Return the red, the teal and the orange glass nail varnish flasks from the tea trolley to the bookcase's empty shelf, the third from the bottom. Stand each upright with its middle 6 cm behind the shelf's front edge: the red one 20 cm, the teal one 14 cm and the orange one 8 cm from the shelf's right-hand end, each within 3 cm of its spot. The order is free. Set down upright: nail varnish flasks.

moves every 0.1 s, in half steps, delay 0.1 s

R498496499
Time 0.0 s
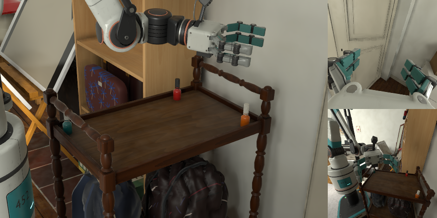C525 R554584518592507462462505408120e430494514

R496502499
R497514497e504520501
R499526497e500532500
R499524497e500532500
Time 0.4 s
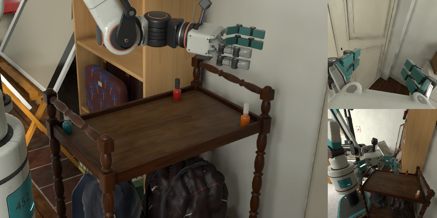C525 R554588518592507462462505408120e430498514

R496512499
hold
hold
hold
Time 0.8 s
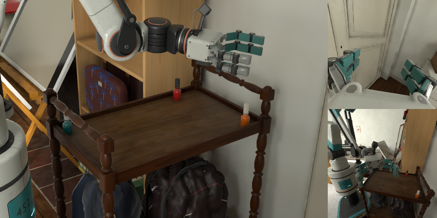C525 R554589518592507462462505408120e430500514

hold
R499504510501498504500
R498514523499494508500
R496528541500490513500
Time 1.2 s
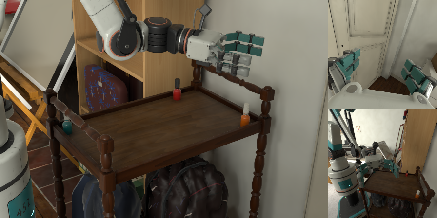C525 R554591521593510464463504407120e430500515

R495540556500486519500
R495550570500482525500
R495556576499480527460
R495558581499478527460
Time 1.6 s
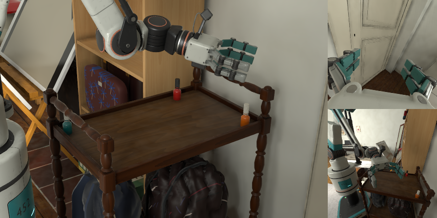C525 R553603536594525475475498403120e431501519

R494560583500476525460
R494558583500476523460
R494558583500476523460
R494558583500474523500
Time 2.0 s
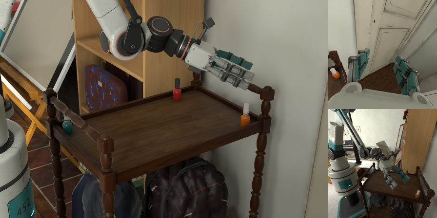C525 R553616555590542491493494400074e435505524

R495558581501472522500
R496558583502472520500
R494558583502472518500
R494558583503472516500
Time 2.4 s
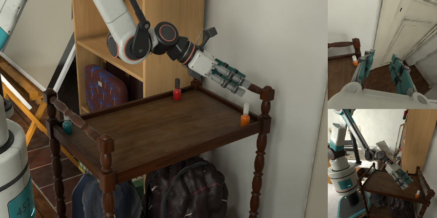C525 R552630573584554509514495401052e441510530

R495556581504472514500
R495550575502474511500
R495542562503478510500
R495530545504484506500
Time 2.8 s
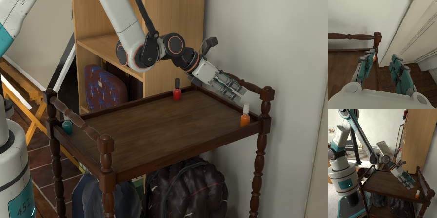C525 R552642590576561525532498405052e447517536

R496518528503488503500
R498506512
hold
hold
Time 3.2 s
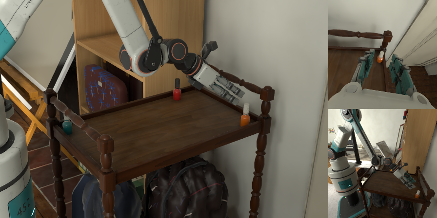C525 R551645594573561529537500407052e449519538

hold
hold
R497496497
R497494497
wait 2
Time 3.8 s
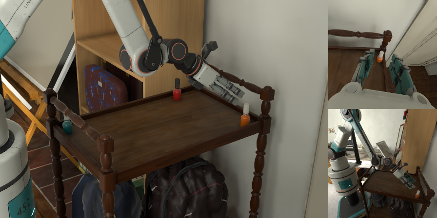C525 R551645594573561529537500407052e449519537

hold
R502506501
R509518503
R521534507
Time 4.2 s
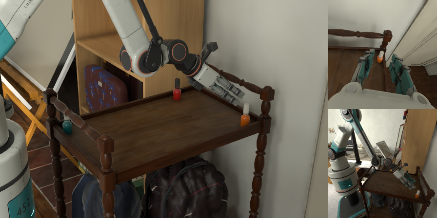C525 R552647594573561529537500407052e451521538

R528546512
R533550514
R535548514
R530538512
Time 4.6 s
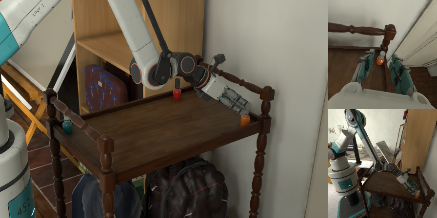C525 R560658597573561529537500407052e459532543

R524526510
R521518507
R517514506
R509506503
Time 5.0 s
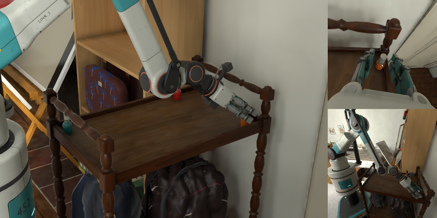C525 R565664599573561529537500407052e463538544

hold
hold
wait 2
R498496499500500500460
R498496499500500500460
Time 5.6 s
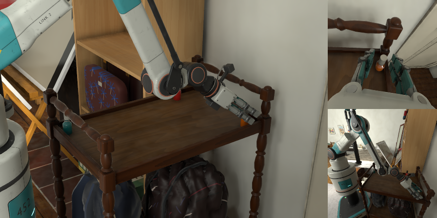C525 R566664599573561529537500407052e463538544

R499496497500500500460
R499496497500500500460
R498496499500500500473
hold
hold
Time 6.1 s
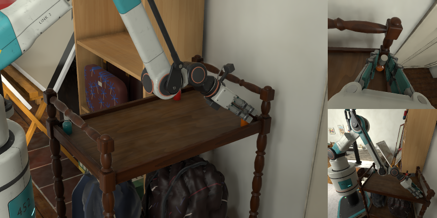C525 R566664599573562529537500407026e463538544

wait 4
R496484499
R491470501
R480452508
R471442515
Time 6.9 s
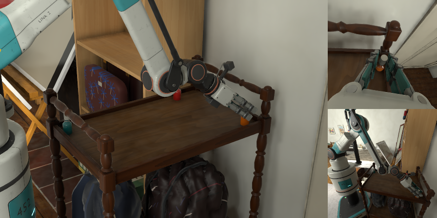C525 R565660600573562529537500407027e460533544

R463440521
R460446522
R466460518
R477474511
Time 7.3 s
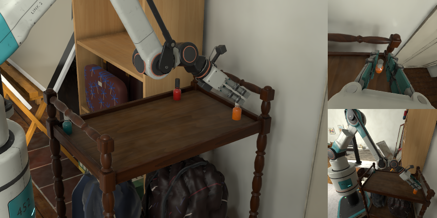C525 R557649605573562529537500407028e451525543

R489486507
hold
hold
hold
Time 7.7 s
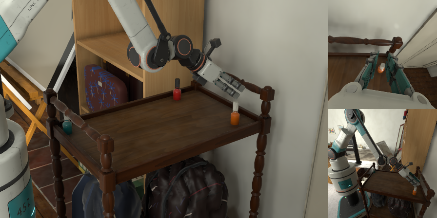C525 R555647606573562529537500407027e450524543

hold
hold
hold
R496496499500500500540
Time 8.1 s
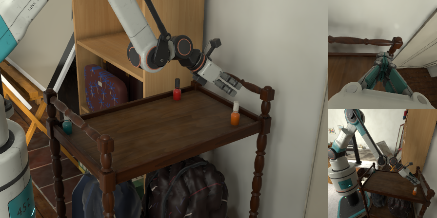C525 R555647606573562529537500407000e450524543

R496496499500500500540
R499496497500500500540
R499496497500500500540
R498496499500500500540
R498496499500500500540
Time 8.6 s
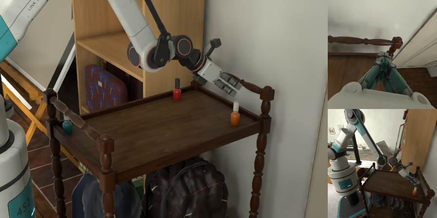C525 R555647606573562529537500407009e450524543

R498498499501500498532
hold
R498496499
hold
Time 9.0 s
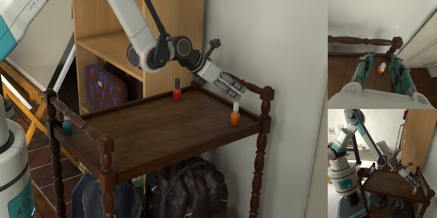C525 R555647606573561529537500407052e450524543

hold
R503510497
R508526494
R513546492
R513558492
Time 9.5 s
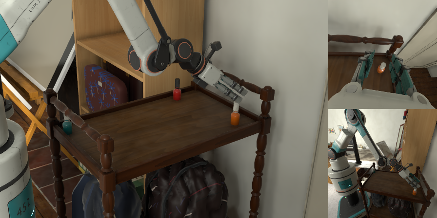C525 R557651605573561529537500407052e454529545

R511556493
R506548496
R503536497
R501528496499500502500
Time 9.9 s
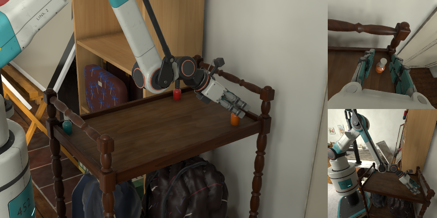C525 R559664605574561530537500407052e460538548

R499514497
hold
hold
hold
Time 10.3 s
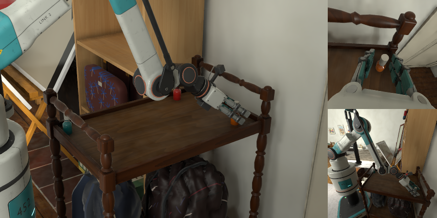C525 R559667604573562529537500407052e461539548

R498496499500500500460
R498496499500500500460
R498496499500500500460
R499496497500500500460
R499496497501500498472
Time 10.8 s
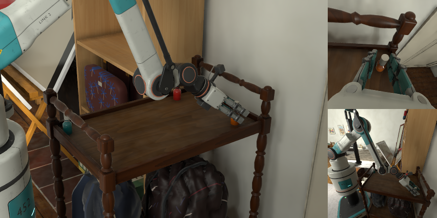C525 R559667604573562529537500407026e461539548

hold
hold
hold
R496484501
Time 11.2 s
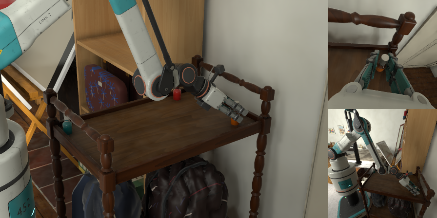C525 R559667604573561529537500407026e461539549

R492470504
R482454509
R472442514
R464440519502500501500
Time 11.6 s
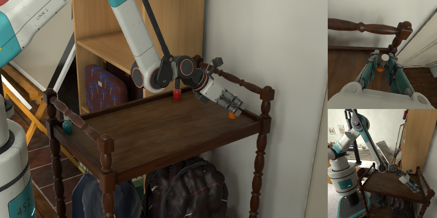C525 R556658606573562529537500407026e456532547

R460444522
R466460518
R475474512
R487486506
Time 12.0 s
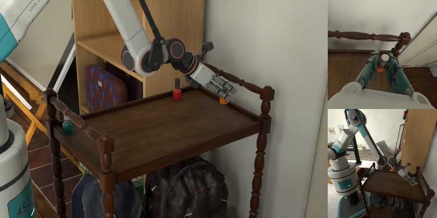C525 R549650610573562530537500407026e449525547

hold
hold
R485496505500498500500
R470496513500494500500
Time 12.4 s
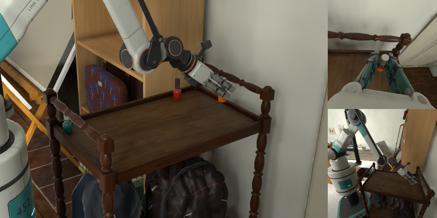C525 R547650611573562530538501407026e448525547

R448496522500490500500
R431496529500486500500
R417494537500482500500
R406494544500480500500
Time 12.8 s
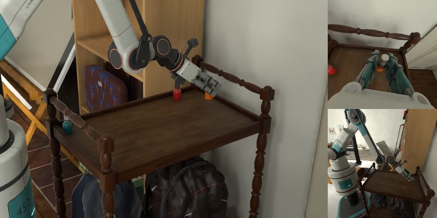C525 R533649618569562537547500412026e443522549

R402494544500478500500
R402494544500478500500
R404494545500480500500
R404496545500480500500
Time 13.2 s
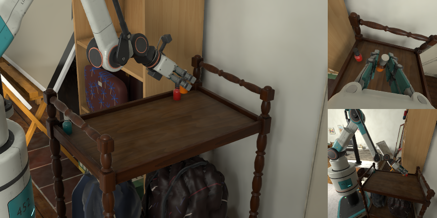C525 R512649628563561547560500420026e435519553

R404496545501478503500
R404496545501478503500
R404494545500478500500
R403494549500478500500
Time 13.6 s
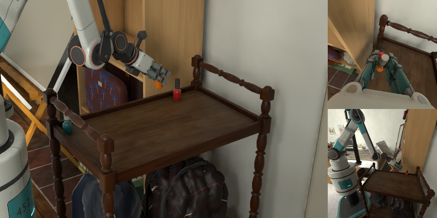C525 R491648639555561557572500431026e427518557

R404494551500478500500
R409494555500478500500
R418494565501482503500
R431494576501490503500
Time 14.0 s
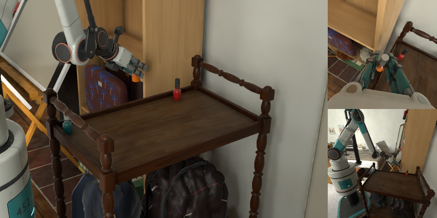C525 R472648652546562564581500442026e419517561

R455494588500500500500
R479492596500510500500
R504492599502518501500
R521494598503522499500
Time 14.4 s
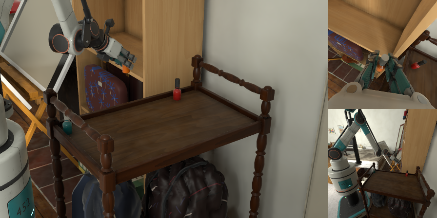C525 R467647673549562561578500437026e413522568

R537498593503520499500
R549502585501516498500
R551508566
R547514548503502499500
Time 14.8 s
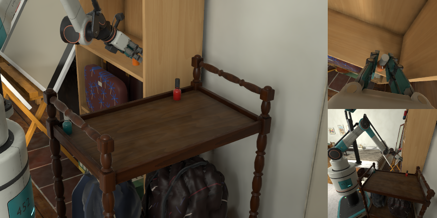C525 R476648691556562554570500428026e415532577

R536522531
R525528519
R512524508
R504516501
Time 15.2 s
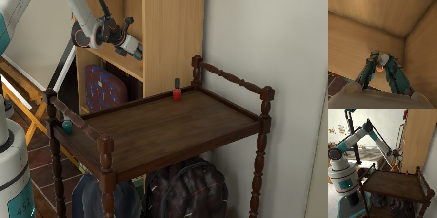C525 R482655697556561555570500428026e418540581

R498506499
hold
hold
R499502497500500500519
hold
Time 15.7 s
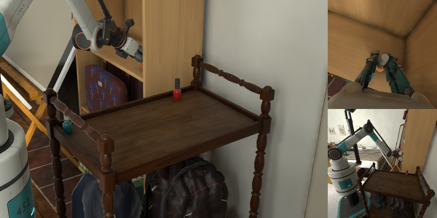C525 R482655697557561555570500428026e418541581

hold
hold
hold
R498494499
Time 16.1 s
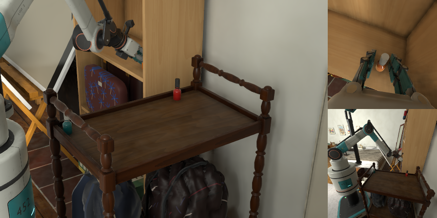C525 R483656697557561555570500428045e419541582

hold
hold
hold
R491488490
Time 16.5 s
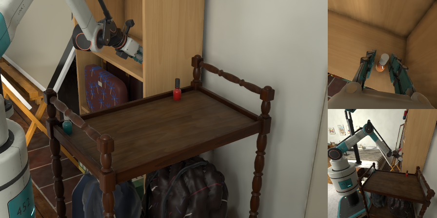C525 R483656697557561555570500428045e419541581

R483476483
R471462473
R463456466500498500500
R456460461500492500500
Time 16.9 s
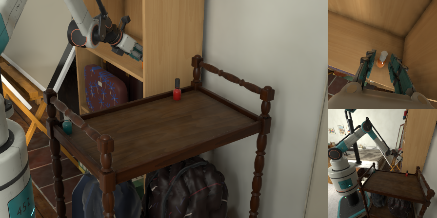C525 R477649692556561556570500429045e415533577

R452470460500486500500
R451486464500480500500
R451500466500474500500
R455510459500472500500
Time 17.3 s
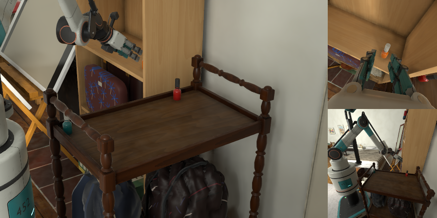C525 R466646684547561563580500440045e413525571

R463514447502476501500
R477510426503486499500
R494502409501498498500
R520496405500510500500
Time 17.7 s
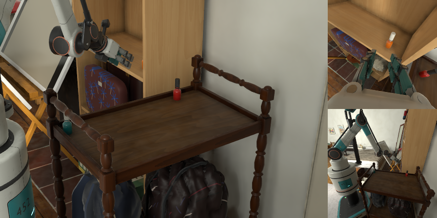C525 R461648668541560569586500449045e414521567

R548494411500518500500
R571494423500520500500
R586492435500518500500
R593492446500518500500
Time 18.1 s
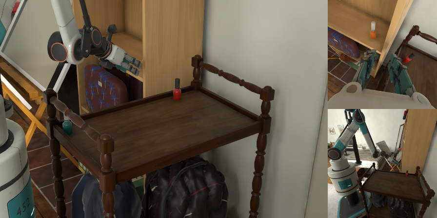C525 R475647651549559563579501438045e420518561

R593492452501518498500
R588492461501516498500
R578494466501514498500
R557494475501512498500
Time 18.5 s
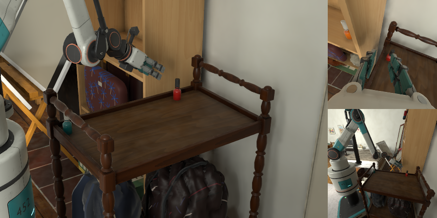C525 R494646642556559558571501430045e427518557

R537494485
R515496493498504499500
hold
R498496499
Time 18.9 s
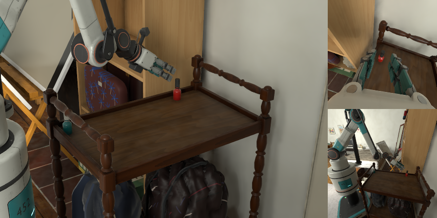C525 R499646640559559555569500427045e429518556

hold
R500498500
R503506503
R508518507
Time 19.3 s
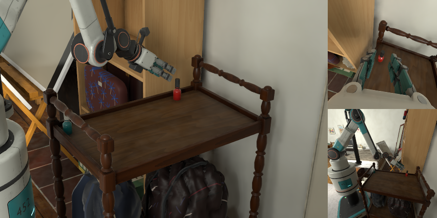C525 R500647640559559555568500427045e430519557

R518534515
R526544522
R529548525
R529546525
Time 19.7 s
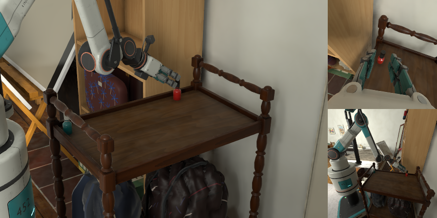C525 R505657645559559555568500427045e435528563

R526536524
R521524520
R516516516
R512512513
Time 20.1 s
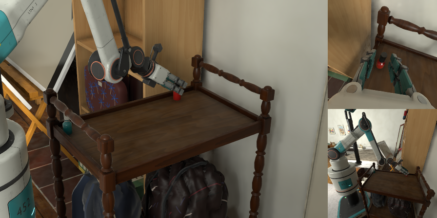C525 R511664650559559555568500427045e439536567

R506506506
hold
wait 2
R498496499500500500460
R498496499500500500460
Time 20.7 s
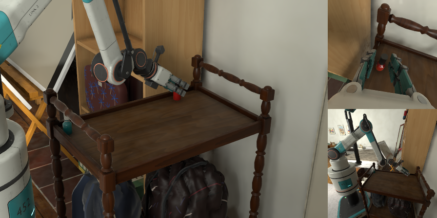C525 R512665651559559555568500427045e440537568

R498496499500500500460
hold
R499496497501500498472
hold
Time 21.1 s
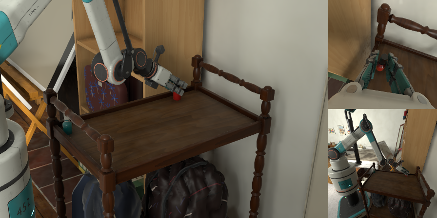C525 R512665651559559555568500427026e440537568

hold
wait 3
R496484499
R493470495
R484454486
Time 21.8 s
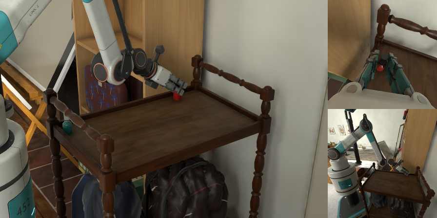C525 R512663651559559555568500427026e439535567

R474442476
R468440472
R466446471
R471460475
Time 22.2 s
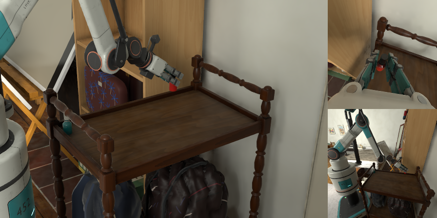C525 R506652646559559555568500427026e433523560

R479474482
R489488490
hold
hold
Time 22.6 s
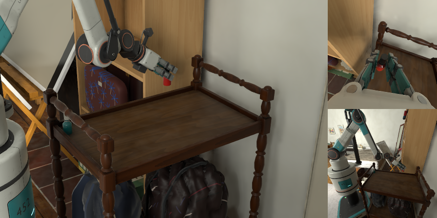C525 R502648643559559555568500427026e431520558

hold
R484494503502498501500
R466494507502496501500
R443494512500494500500
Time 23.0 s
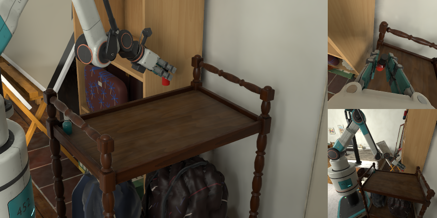C525 R499647644558559557569501428026e429520558

R426494519500492500500
R412494529500490500500
R403496536500488500500
R401494546500486500500
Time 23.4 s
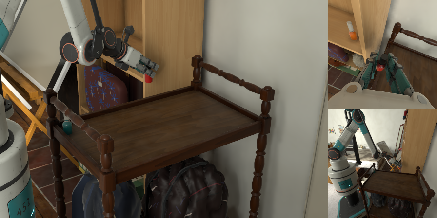C525 R481647650554559560574500433026e421518561

R411492556500484500500
R433492564500482500500
R459494575499482502500
R489492587501480503500
